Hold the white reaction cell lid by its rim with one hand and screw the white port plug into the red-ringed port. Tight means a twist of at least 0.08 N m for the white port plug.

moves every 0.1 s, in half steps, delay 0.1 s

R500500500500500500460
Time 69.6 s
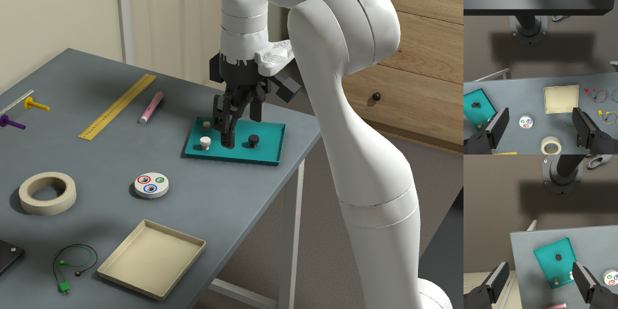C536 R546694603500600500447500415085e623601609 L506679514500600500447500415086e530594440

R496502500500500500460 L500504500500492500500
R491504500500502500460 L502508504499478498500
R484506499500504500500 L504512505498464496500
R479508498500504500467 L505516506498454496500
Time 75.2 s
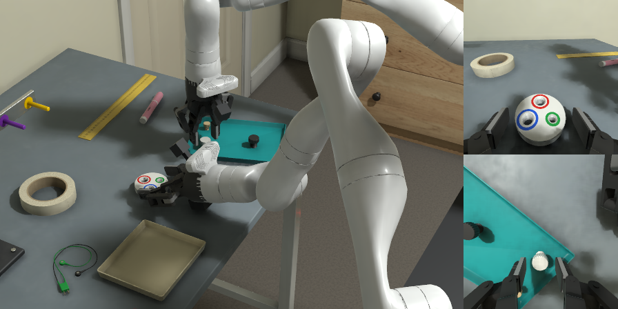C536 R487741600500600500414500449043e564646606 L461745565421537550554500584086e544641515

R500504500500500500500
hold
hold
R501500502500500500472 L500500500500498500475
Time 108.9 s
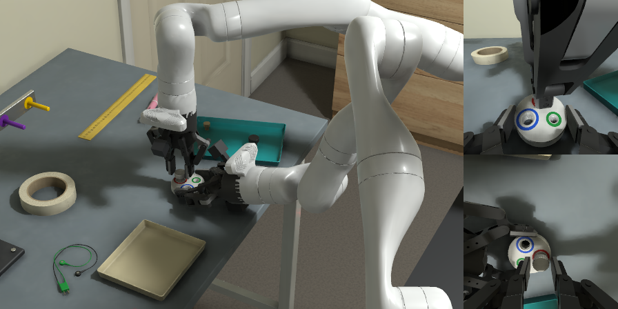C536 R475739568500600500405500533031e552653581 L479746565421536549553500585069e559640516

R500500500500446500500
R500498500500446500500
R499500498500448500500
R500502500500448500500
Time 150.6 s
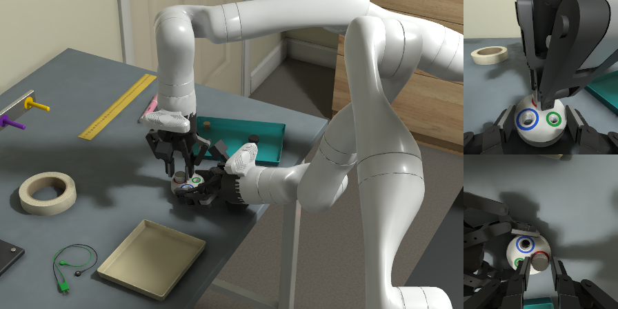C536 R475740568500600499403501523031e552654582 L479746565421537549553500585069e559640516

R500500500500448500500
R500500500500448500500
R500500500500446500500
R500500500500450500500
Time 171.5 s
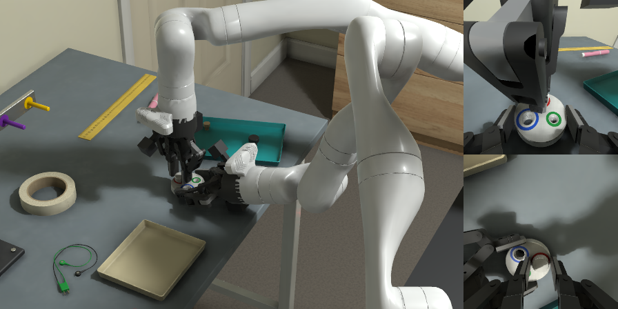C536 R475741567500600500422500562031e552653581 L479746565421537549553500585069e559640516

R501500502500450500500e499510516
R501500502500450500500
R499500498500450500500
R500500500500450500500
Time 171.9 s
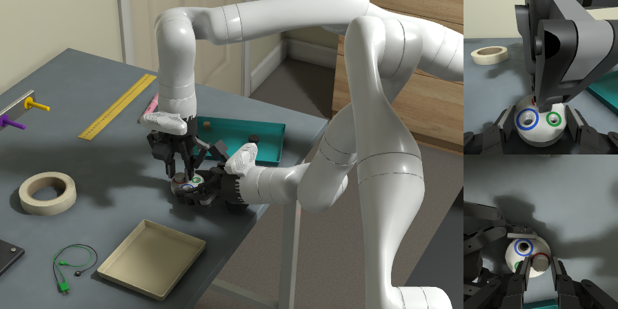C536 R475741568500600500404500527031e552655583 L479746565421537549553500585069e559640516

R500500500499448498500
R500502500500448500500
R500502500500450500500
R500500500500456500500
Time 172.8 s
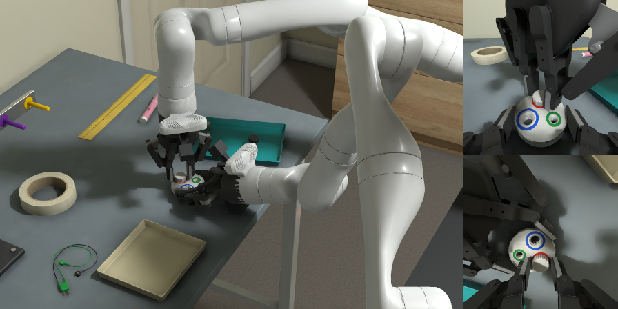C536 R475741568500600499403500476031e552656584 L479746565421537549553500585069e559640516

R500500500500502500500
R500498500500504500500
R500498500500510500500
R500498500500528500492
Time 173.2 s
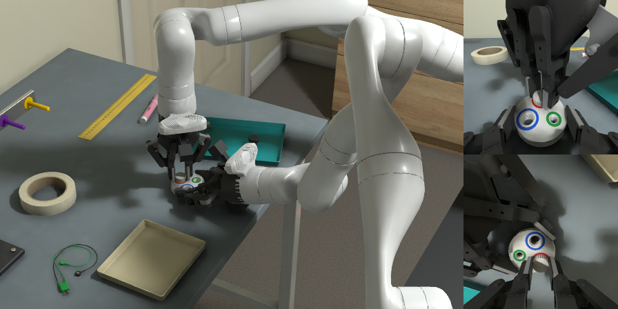C536 R475742568500600499402500480023e552656584 L479746565421537549553500585069e559640516

R500500500500544500500
R500500500500550500500
R500498500500552500500
R500500500500552500500
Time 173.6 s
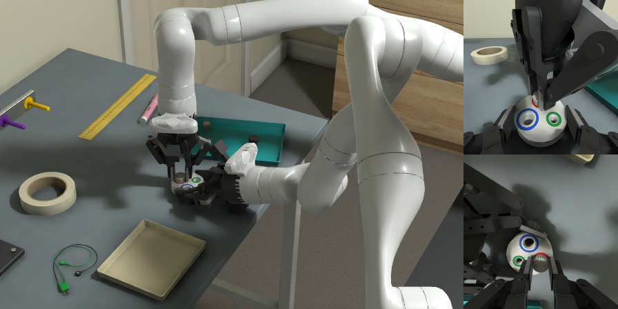C536 R475742568500600499401500511023e552655583 L479746565421537549553500585069e559640516

R500500500500552500500
R500498500500552500500
R500498500500552500500e500500500
R500498500500552500500
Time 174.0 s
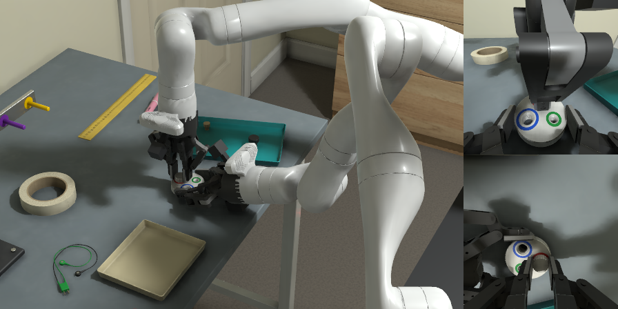C536 R475742568500600499413500550023e552654582 L479746565421537549553500585069e559640516

R500500500500552500500
R500500500500552500500
R500500500500552500500
R500498500500552500500
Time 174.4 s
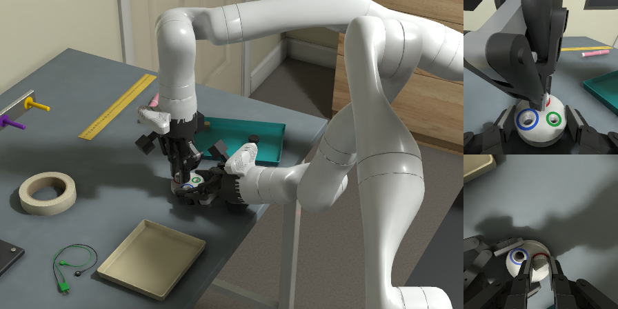C536 R475742568500600499440500580023e552653582 L479746565421537549553500585069e559640516

R500498500500552500500
R500498500500552500500
R500498500500552500500
R500498500500552500500
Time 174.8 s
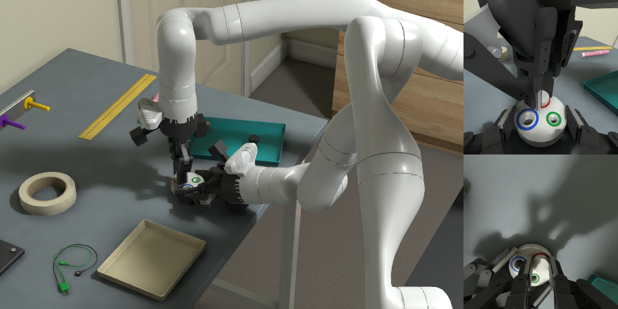C536 R475742568499600500476500597023e552652581 L479746565421537549553500585069e559640516

R500498500500552500500
R498498501500552500500
R498498501500552500500
R500498500500552500500
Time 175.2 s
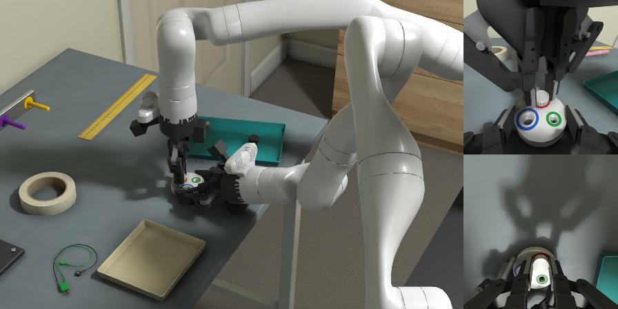C536 R475742568499600500517500599023e553651579 L479746565421537549553500585069e559640516

R500498500500552500500
R500500500500552500500
R500498500500552500500e500500500
R500498500500552500500
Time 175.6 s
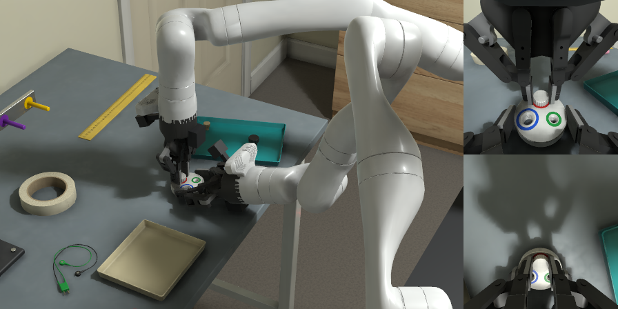C536 R475742567499600500554500584023e553651577 L479746565421537549553500585069e559640516

R500500500500552500500
R498498501500552500500
R500498500500552500500
R500498500500552500500
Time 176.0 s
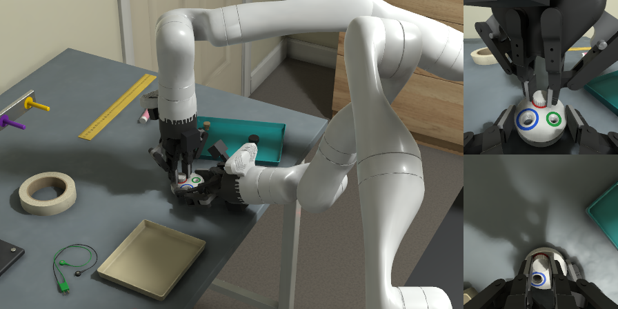C536 R475742568500600500583500556023e553651577 L479746565421537549553500585069e559640516

R500498500500552500500
R500498500500552500500
R500498500500552500500
R500498500500552500500
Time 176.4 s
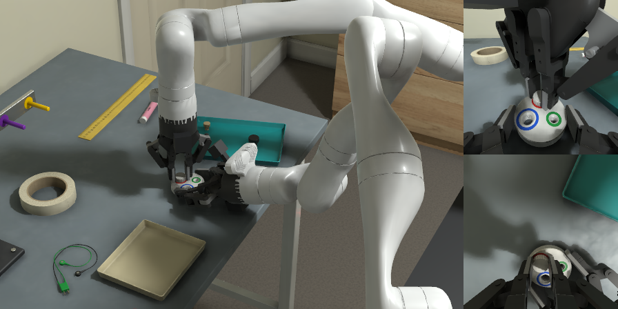C536 R475742567500600500599500514023e553650574 L479746565421536550553500585069e559640516

R500498500500552500500
R500498500500552500500
R500500500500552500500
R500498500500552500500
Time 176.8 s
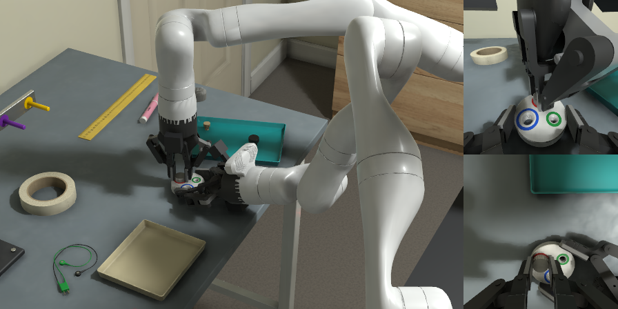C536 R475742568500600501598500479023e553650573 L479746565421536550554500584069e559640516

R500498500500548500500
R500498500500530500500
R500500500500512500500
hold
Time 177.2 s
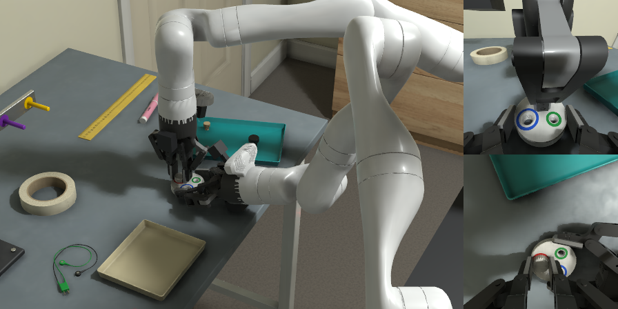C536 R475742568500600501588500453023e553650572 L479746565421536550554500584069e559640516

hold
R500500500500516500500
R500500500500528500500
R500500500500520500500
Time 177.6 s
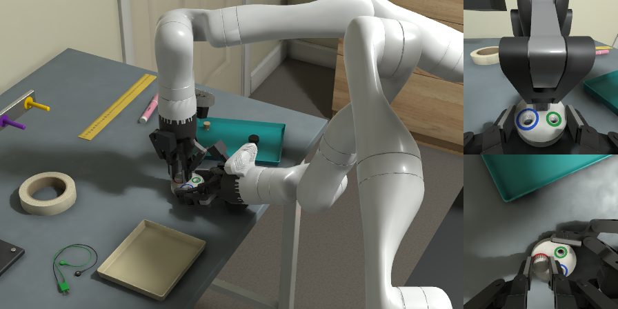C536 R475742568500600501583500444023e553650571 L479746565421536550554500584069e559640516

hold
hold
R500500500500502500513 L500502500500498500516
hold
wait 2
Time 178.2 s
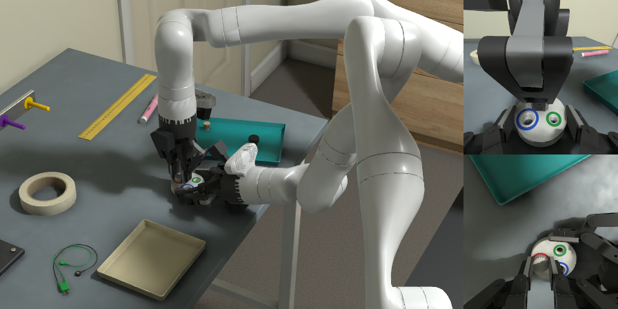C536 R475742568500600501581500442023e553650571 L479746565421536550554500584069e559640516

hold
hold
R500496500 L502496499
R498476501 L510488493
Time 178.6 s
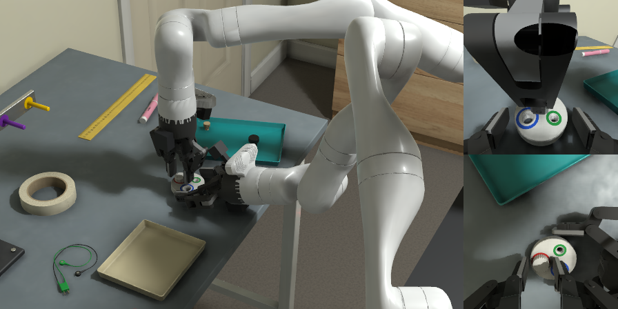C536 R475742568500600501581500441036e553650571 L479746565421537549553500585086e559640516

R499450503 L522474486
R506420513 L537452479
R514402526 L543432474
R523404540 L539428475
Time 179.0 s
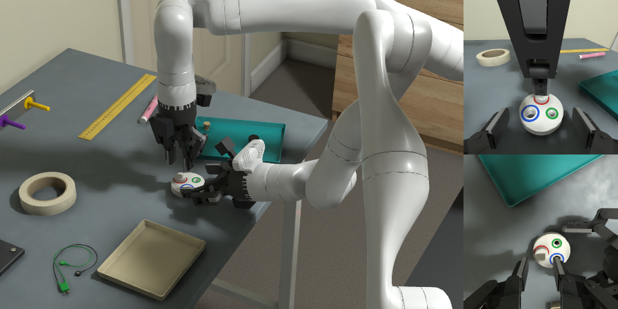C536 R475732568500600501581500441036e554647571 L484740562421536550553500585086e563634512

R530420541499500498500 L529436478
R526448532 L522454486
R517466523e511486519 L514470492502500499500
R509486509 L505486496
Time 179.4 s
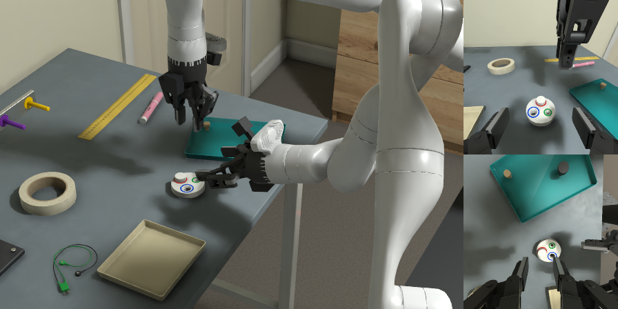C536 R481714577500600500581501441036e559638575 L491726557421537550553500585086e568621501

hold
R500500500
hold
hold
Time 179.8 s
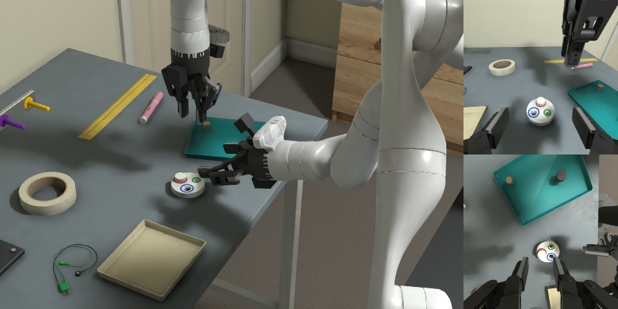C536 R482712578500600500581500441036e560637577 L492724557422537550553499585086e568620500

R500500500
hold
hold
hold
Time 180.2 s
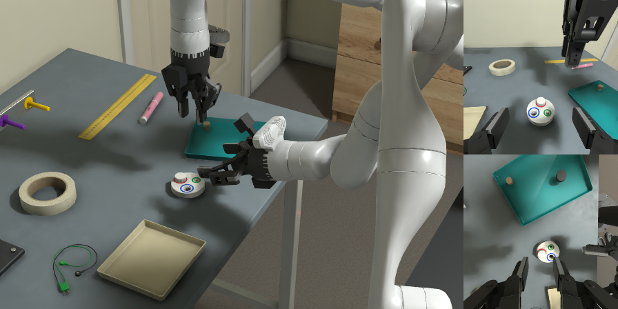C536 R482712578500600500581500441036e560638577 L492724557421537550553499585086e568620500

hold
hold
hold
hold
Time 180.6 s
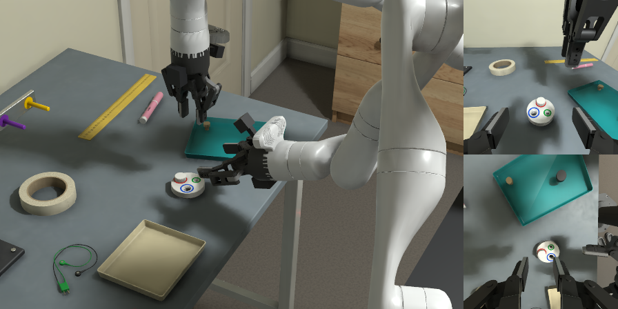C536 R482712578500600500581500441036e560638577 L492725557421537550553499585086e568620500

done
